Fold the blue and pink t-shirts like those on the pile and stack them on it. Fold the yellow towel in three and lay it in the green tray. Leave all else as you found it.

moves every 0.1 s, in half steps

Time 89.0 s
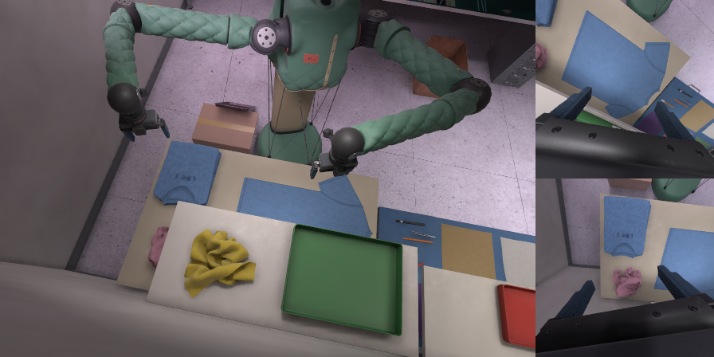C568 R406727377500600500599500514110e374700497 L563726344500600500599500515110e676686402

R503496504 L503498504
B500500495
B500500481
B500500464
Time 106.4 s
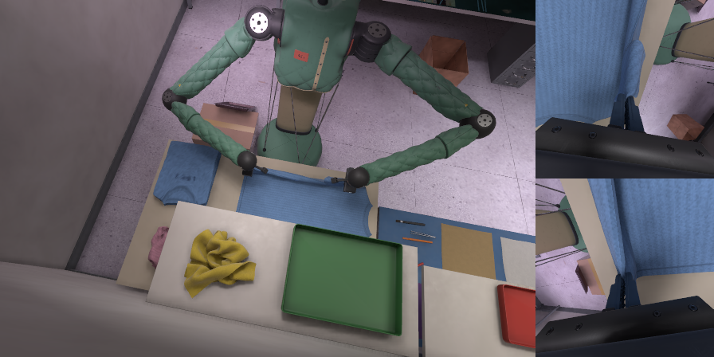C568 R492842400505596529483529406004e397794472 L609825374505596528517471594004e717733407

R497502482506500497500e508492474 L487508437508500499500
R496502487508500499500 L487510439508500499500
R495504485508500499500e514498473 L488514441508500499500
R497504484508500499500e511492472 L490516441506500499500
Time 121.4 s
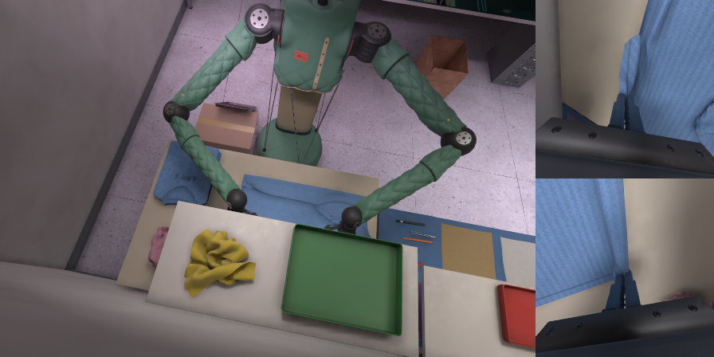C568 R477842326495596473483473405004e407779444 L596833299492589455516545588004e696736390

R505492528492500499500 L512490569490500502500
R505494530492500499500 L512492571492500501500
R503496530492500501500 L513496573496500501500
R505498530492500501500 L512500571
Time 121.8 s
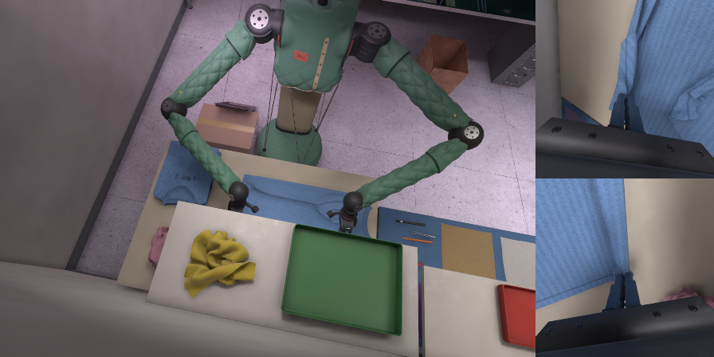C568 R478842332494594468483467407004e403780448 L598833313491587451515550585004e705736396

R503500530492500501500 L513502573
R503500530492500501500 L510504571e519506517
R505500528490500502500e497514517 L511504573e519504517
R505500528490500502500 L510504571e519504517
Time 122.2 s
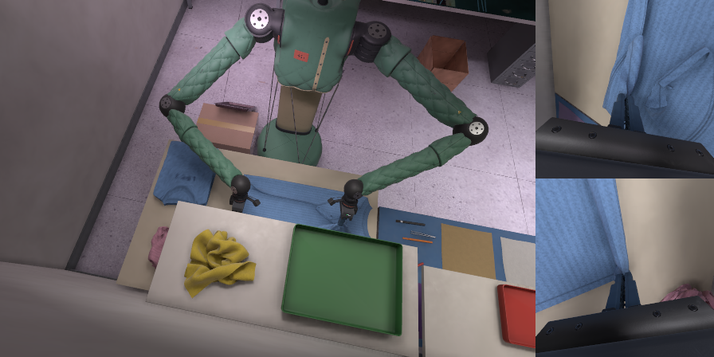C568 R479842337493592462483461409004e400781453 L601834328491587451515550585004e712737402

R503504530490500502500 L513510573e520512519
R503504530490500502500 L512512569e517512517
R505508530490500502500 L512518571e513516516
R505512528490500502500 L510522567e513516514
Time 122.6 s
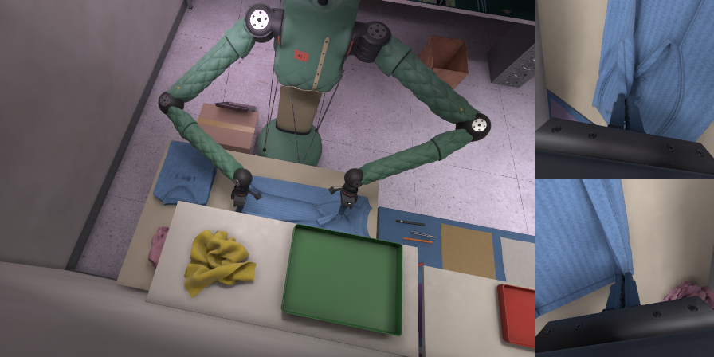C568 R480844343492589456484455412004e398783458 L603837342491587451515550585004e717739407

R503518526490500502500 L511532565
R502522524490500502500 L510538557
R504528522 L509548553
R503530518 L505550542
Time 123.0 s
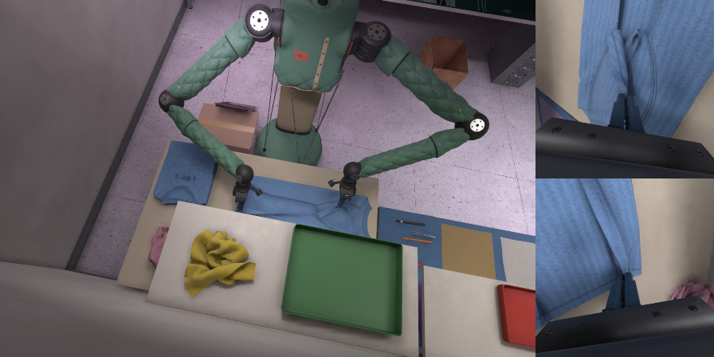C568 R481849347491587451484450415004e397786463 L606846353491587451515550585004e720743411

R500528512 L505546530
R499522508 L503534518e488516492
R501510504 L502516510
L499504506
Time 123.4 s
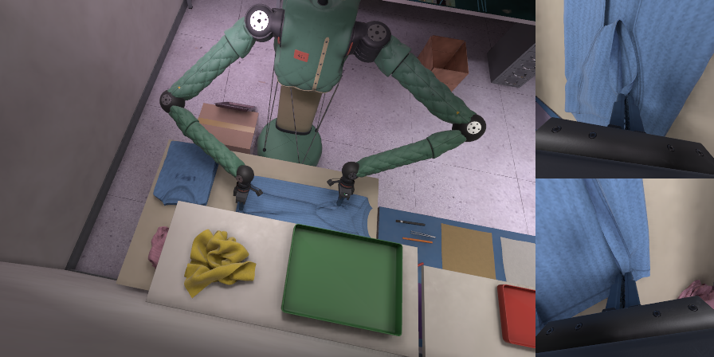C568 R481853349491587451484450415004e397788464 L606852356491587451515550585004e720747412

hold
hold
R498496502
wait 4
R502498510500500500528 L500496510500500500528
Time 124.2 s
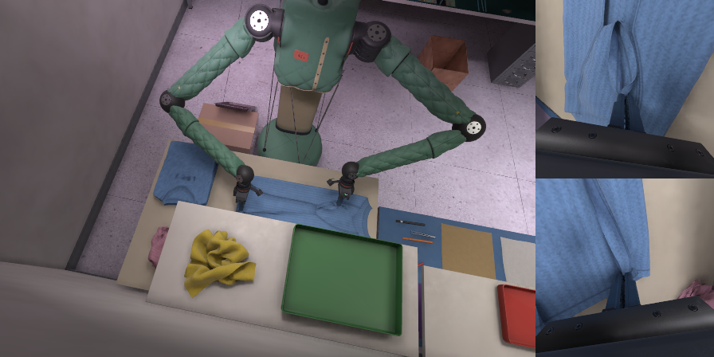C568 R481853349491587451484450415004e397788464 L606852356491587451515550585004e720747412

R503498518 L501496518
R503494528 L505494528
R504490532 L506492532
R508486535508502499500 L508486533508498499500
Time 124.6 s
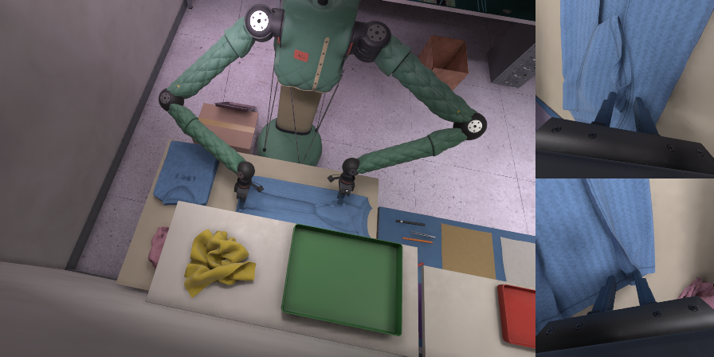C568 R482852354491587451484451414032e396787466 L607852361491587451515549586032e722747414

R510482533517506495500 L507480531518496499500
R513474526521506492500 L508474523522494498500
R512470520519506495500 L509472517518494499500
R513466516515506495500 L511468514516494499500e499476496
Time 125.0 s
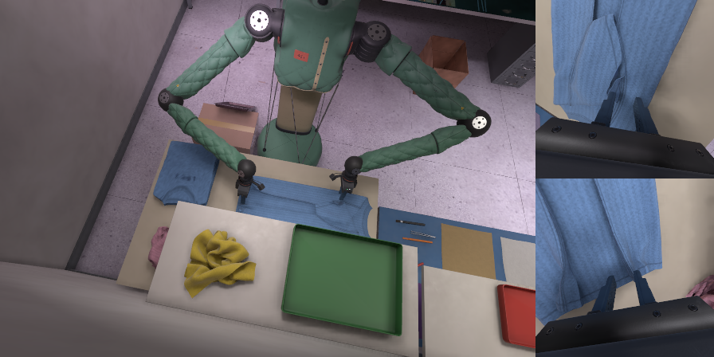C568 R485847359493593464479463409032e396786465 L609847366494593463512537592032e723743415

R515466514513504496500 L510466512516494499500e504474497
R514464510513504496500 L508464509514496500500e501474496
R514466508513504496500 L507468507512496498500
R511472504510504496500 L507474505510498498500
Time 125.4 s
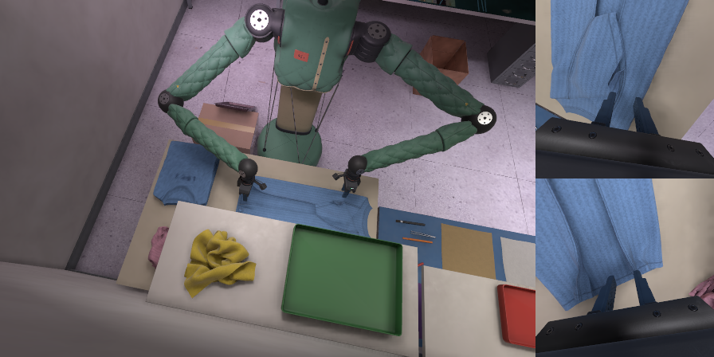C568 R488841361495596473475472407032e397784461 L611841367495596472509528595032e725738416

R507480503506502499500 L505478503508498499500
R502486502
R500492502502500500500
hold
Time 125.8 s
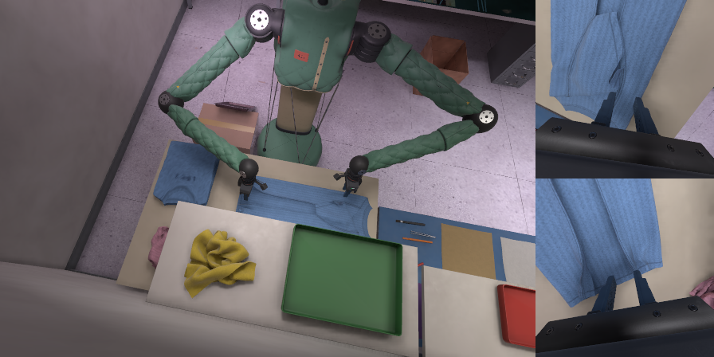C568 R489839361495597475474475407032e397783459 L612839367496597475509526596032e725737416

hold
hold
L500496502
R498498502
R496498503
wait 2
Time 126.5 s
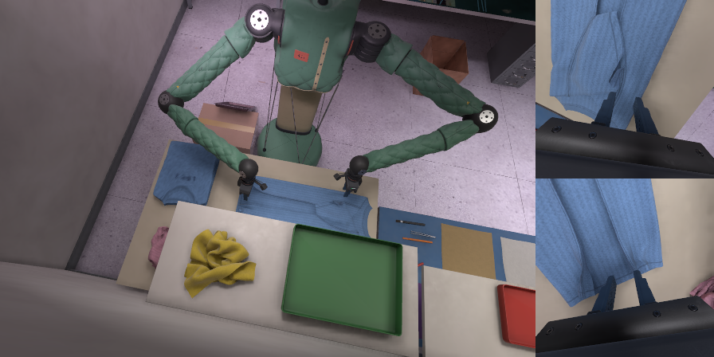C568 R488839361495597475474475407032e397783459 L612839367496597475509526596032e726737416

hold
R499498508500504498503 L483496493502504500503
R499498518502510498500 L465496484504510497500
R497500529506518497500 L442494472504518497500
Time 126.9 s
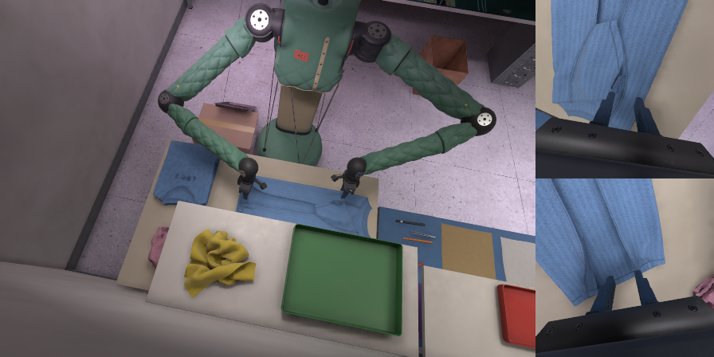C568 R488839363495597476469476408035e397783460 L607839365495597477514524596035e723737413

R498502535508522497500 L429494464505522495500
R499502539507524495500 L420492459507524495500e421494422
R499502539507524495500 L416494460507524495500e418492423
R499500539507524495500 L416494462508524497500e412498428
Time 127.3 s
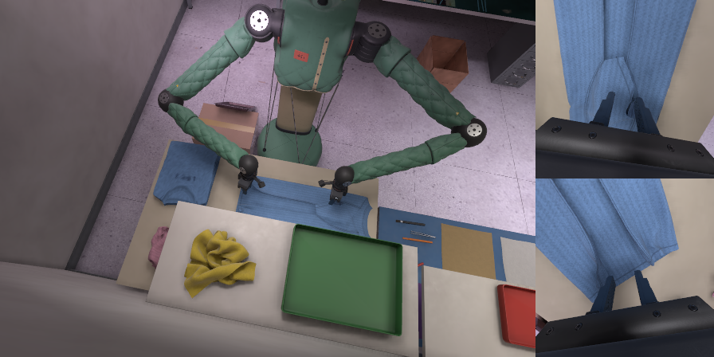C568 R488840370495598482454482413035e396785463 L591838356495598482530519593035e709736399

R501500538508524497500 L419494465508524497500e416500436
R501500538508526497500 L419492465505526495500e412500438
R500502536507526495500 L419496467505526495500e408500441
R500502535507526495500 L415498468507526495500
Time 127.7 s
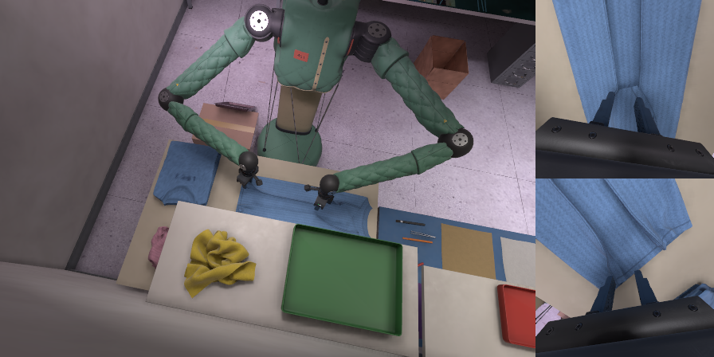C568 R488841377495599488438488423035e396787466 L574838349496599488548513587035e692735387

R500502533507526495500 L416496470508526497500
R499502531507528495500 L414496472508528497500
R501504530507528495500 L414496474507528495500
R503504528510528496500 L417496478507528495500
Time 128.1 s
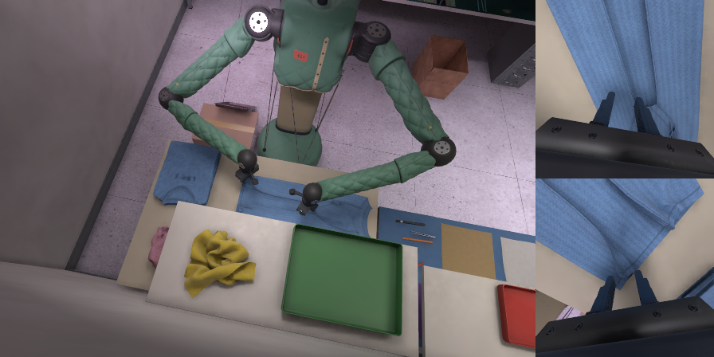C568 R488842383497600494424494436035e395789470 L556838343498600495564506577035e674736378

R503502526510528496500 L416496482507528495500
R502502522507528495500 L416498486508528497500e401508469
R501504520505528495500 L415496488506530497500
R501504516504526497500 L417498490502530498500
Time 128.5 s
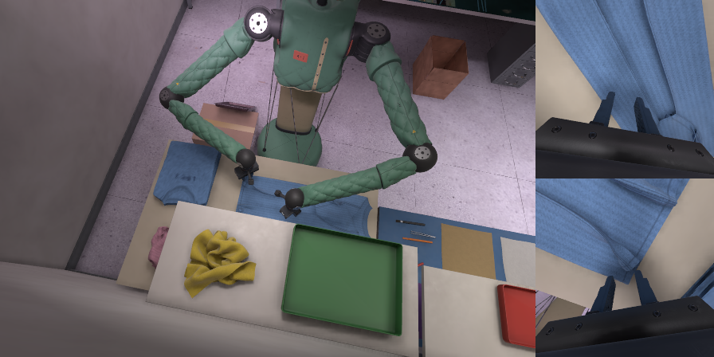C568 R488843387500600500412500453035e395791473 L538838339500600500579500561035e655736371

R501502516502526500500 L420500494500532500500
R500504514500524500500 L424504493500530500500
R500504514500524500500 L424504493500530500500
R500506512500526500500 L422508493500532500500
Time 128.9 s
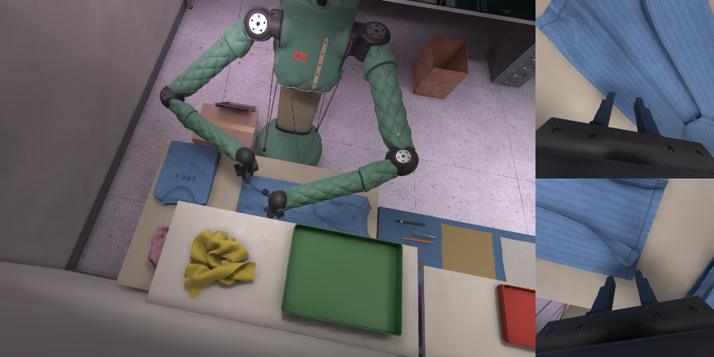C568 R487844390501600500405501469035e395793475 L522839338501600500590499543035e638739368

R500506510500526500500 L424510495498532502500
R500508510500524502500 L422512497498532502500
R502506510500524502500 L423514499498530500500
R502506510500526500500 L423516499500532500500
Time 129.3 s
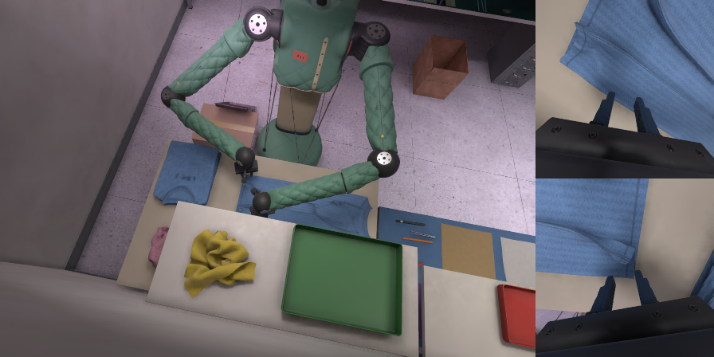C568 R487846392500600500401500486035e395795477 L505842337501600500598499521035e622742368

R502508510500526500500 L423516499500532500500
R500510510500524500500 L423518501498532502500e408526510
R501508508500524500500 L424518505498530502500
R501508506500526500500 L424520507498530500500
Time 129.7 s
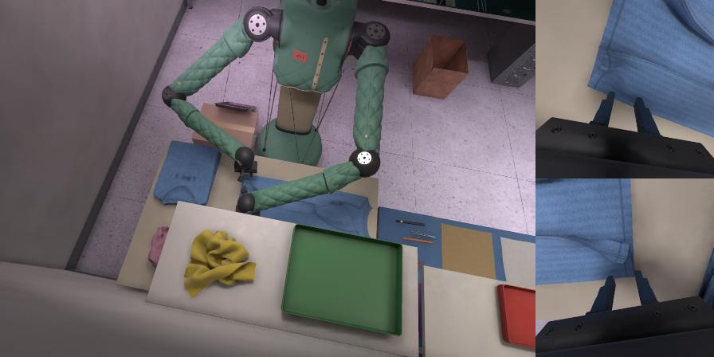C568 R487849393501600500400501505035e396798480 L489847337500600500600500499035e606746369

R503510504500524500500 L429520510500530500500
R500508502498520500500 L443516510500526500500
R500504502498514502500 L459510507498518500500
R502500502500508502500 L479504506498510500500
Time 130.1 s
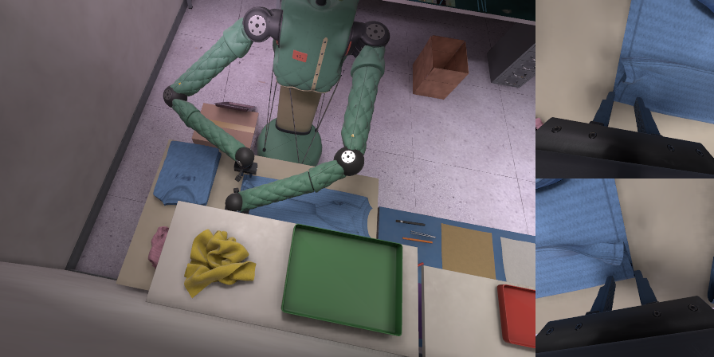C568 R486851394500600500402500517035e397800481 L477851338501600500598499483035e593750372

L494498503
hold
hold
hold
hold
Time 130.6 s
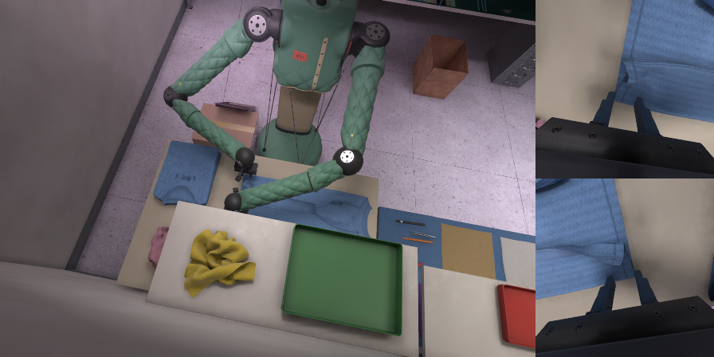C568 R487851393500600500402500518035e397800481 L477851338500600500598500482035e591750372

R502496502
R504496501 L504496501
hold
hold
hold
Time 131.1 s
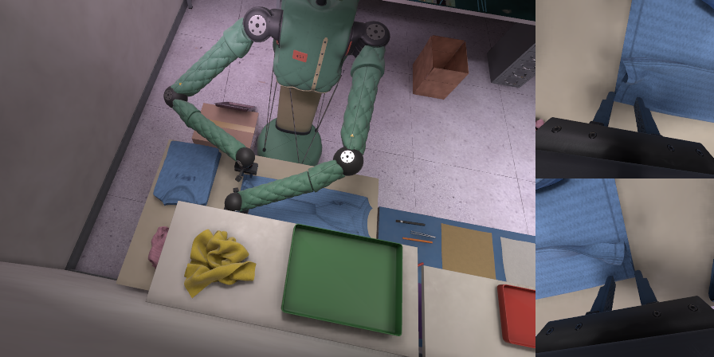C568 R487851393500600500402500518035e397800481 L477851338500600500598500482035e592750372

R504512499 L504510501
R506526497 L506524501
R508534497 L506534501
R508528497 L506530501
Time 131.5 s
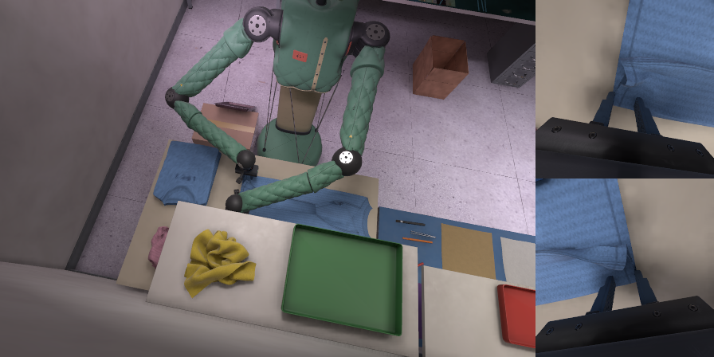C568 R488856393500600500402500518035e398802481 L478856338501600500598499482035e591753373

R506518499500500500497 L504520501500500502497
R502506500500500500509
hold
hold
R502506502
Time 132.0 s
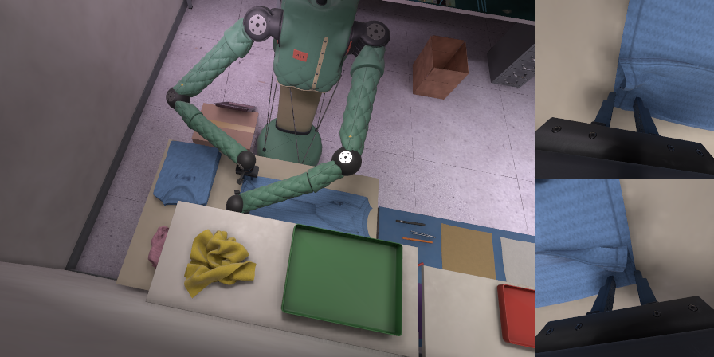C568 R488857392500600501402500518034e399803481 L478857338500600500598500482032e591755373

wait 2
R502506502498500500490 L504504501500500500490
R502506502498500500490 L504504501500500500490
R500506502500500500490 L504504501500500500490
R500506502500500500490 L504504501500500498490
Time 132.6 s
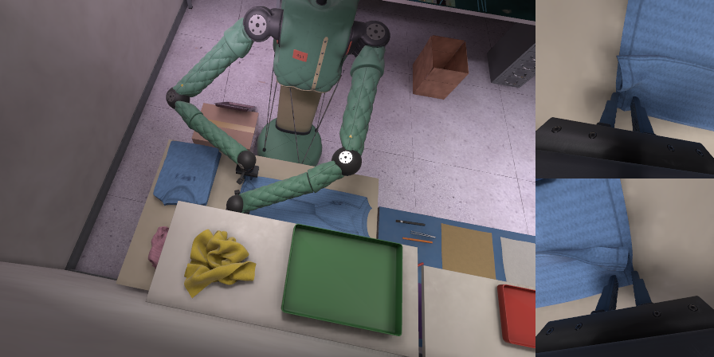C568 R488857392500600500402500518025e399803481 L478857338499600500598501482023e591755373

R500506502500500500490 L503504504500500498490
R500506502500500500490 L503504504500500500490
L504504501500500500491
R502506502500500500492 L504502501500500500493
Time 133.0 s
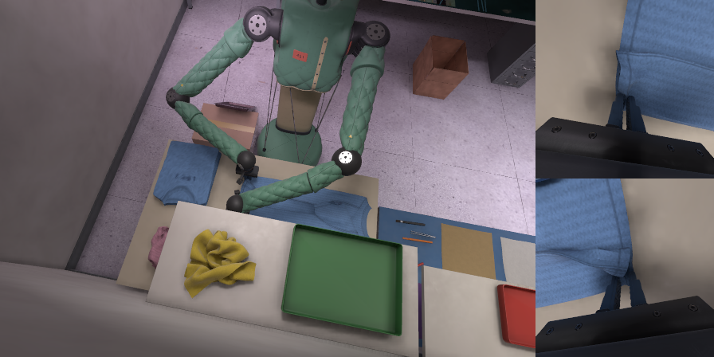C568 R488857392500600500402500518015e399803481 L478857338500600500598500482008e591754373

R502506502500500500492
hold
hold
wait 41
R494496503 L497494505
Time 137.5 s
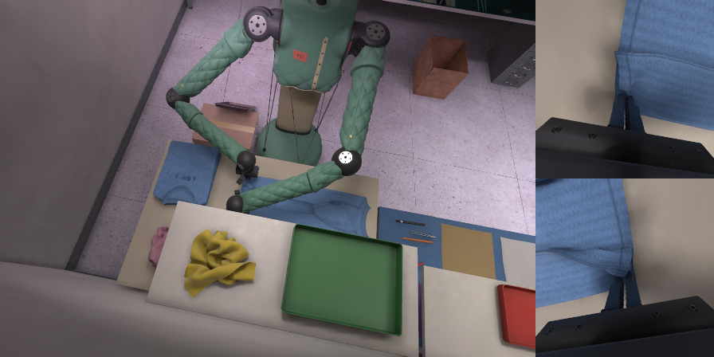C568 R488857392501600500402501518006e399803481 L478857338500600500598500482004e591754373

R489484504 L491482506
R481470505500500500495 L483468507500500500495
R475458508 L475456508
R469454509 L467452510
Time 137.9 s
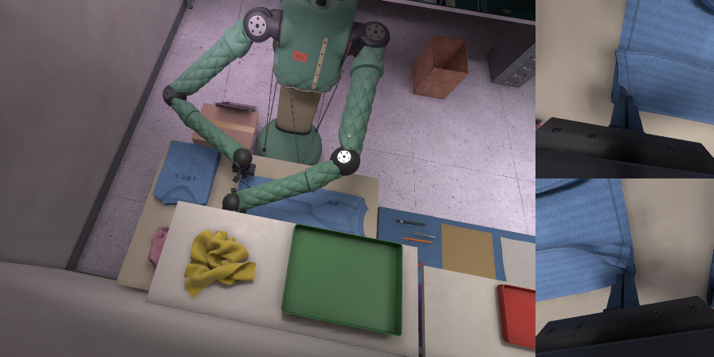C568 R483851393501600500402501518002e396799483 L474851339500600500598500482002e589752373

R467458510 L465456510
R463462509 L463460509
R461466507 L461466509
R467474508e480470512 L465476508
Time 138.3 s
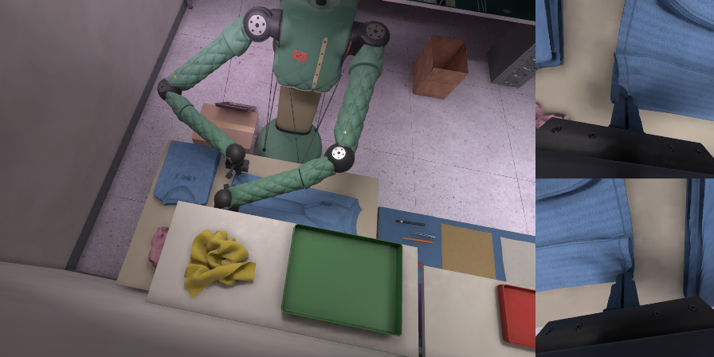C568 R475844395501600500402501518002e391793486 L466844340500600500598500482002e583748374

R475482506 L475482506
R489490504 L489490504
hold
L504496501
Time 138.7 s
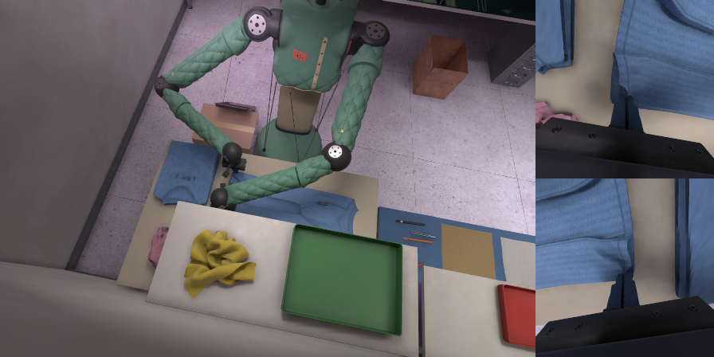C568 R473843395501600500402501518002e388790488 L463843341500600500598500482002e580748375

hold
R500498502
hold
hold
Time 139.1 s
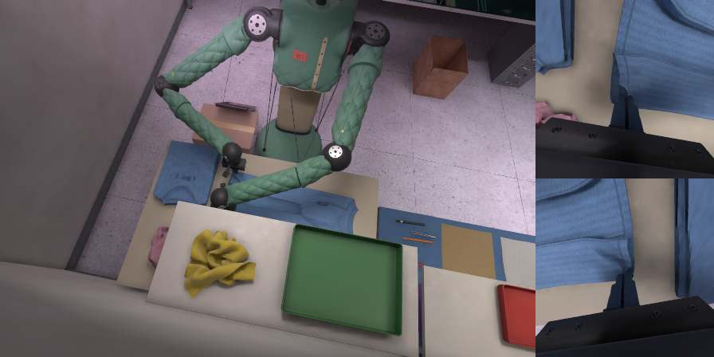C568 R473843395501600500402501518002e388790488 L463843341500600500598500482002e580748375

hold
hold
R510482500498500502500 L508482501
R518466501496500503500 L516466499496500501500
R528448499494500501500 L528446497494500501500
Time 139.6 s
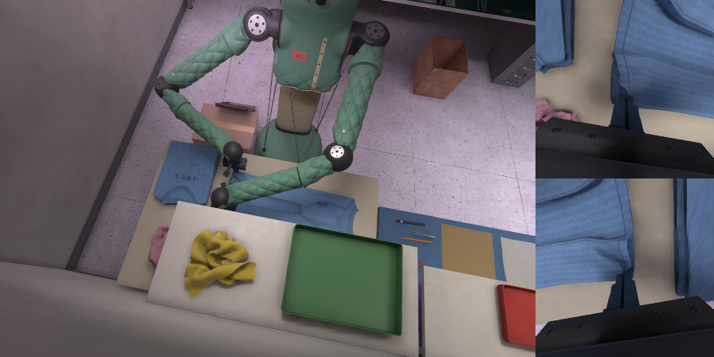C568 R474840395500600499402500518002e388790487 L465840340500600499598500482002e582745374

R538436499492500501500 L536434498492500501500
R544432498492500501500 L542430495492500501500
R550432495492500501500 L546430494492500503500
R552436493494500503500 L549436491494500503500
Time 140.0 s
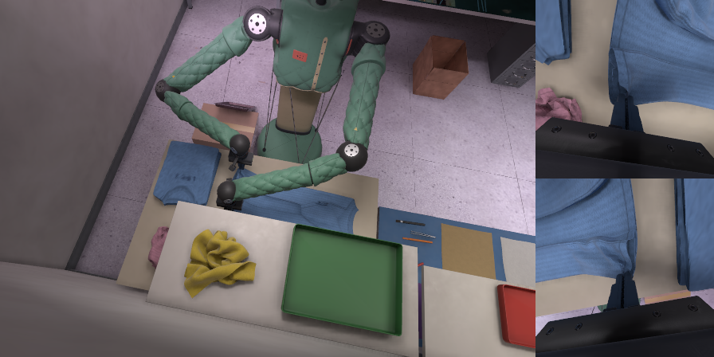C568 R482827394499600493402500518002e391789481 L472827339499600493598500482002e593735370

R553438491495500505500 L551440491494500503500
R555440490495500505500e527496434 L553440491495500505500
R557442490495500505500e519470426 L557442490495500505500
R561446489497500505500e516448416 L561444489497500505500
